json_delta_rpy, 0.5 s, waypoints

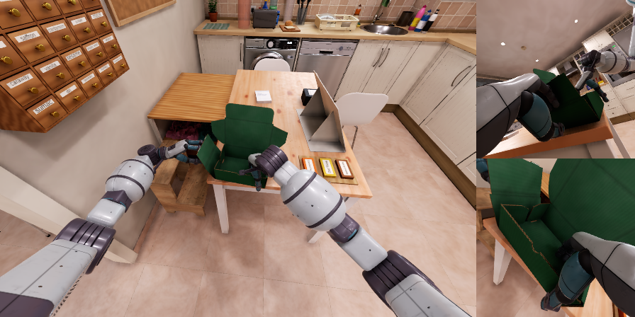R 688 -40 765, -3 -5 -100, 97 22 -4, 102, tips 22 -3 153, 29 119 155, 6 120 154. L 761 217 800, 8 -85 -51, -20 49 -85, 40, tips 21 -27 153, 30 -86 153, 6 -88 154. Base. Head 4 48. Camera 199 6 1425, 67 5 -74, 7 -100 0

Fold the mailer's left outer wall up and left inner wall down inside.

{"right": {"position": {"x": -2.6, "y": 0.2, "z": -12.8}, "rotation": {"roll": -0.9, "pitch": 2.4, "yaw": 0.0}, "grip": 0.87, "thumb": {"thumb_x": -0.1, "thumb_y": -1.0, "thumb_z": 0.0}, "index": {"index_x": 0.5, "index_y": -0.6, "index_z": 0.1}, "middle": {"middle_x": 0.8, "middle_y": 0.2, "middle_z": 1.9}}, "left": {"position": {"x": 2.6, "y": -53.1, "z": 24.3}, "rotation": {"roll": 3.8, "pitch": -6.7, "yaw": -10.6}, "grip": 0.34, "thumb": {"thumb_x": -0.2, "thumb_y": 0.3, "thumb_z": 0.1}, "index": {"index_x": 0.0, "index_y": -2.0, "index_z": 0.2}, "middle": {"middle_x": 0.0, "middle_y": -0.1, "middle_z": 0.0}}, "head": {"pan": 0.1, "tilt": 0.0}}
